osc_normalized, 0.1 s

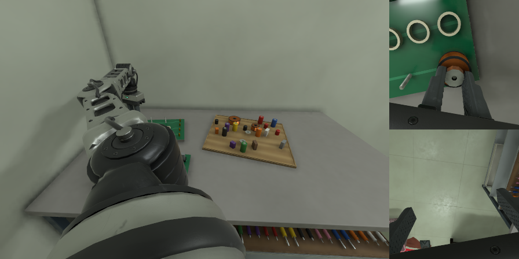R 352 -196 374, 0 0 -100, 0 100 0, 110. L -3 791 55, -1 0 -100, -75 66 1, 23. Base. Head 72 33. Camera 67 85 406, 26 79 -55, 95 -31 0

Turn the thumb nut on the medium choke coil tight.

[0.000, 0.000, 0.000, 0.000, 0.000, 0.000, -1.00, 0.002, 0.000, -0.001, 0.002, 0.001, -0.330, 1.00, 0.000, 0.000, 0.000, 0.000, 0.000]
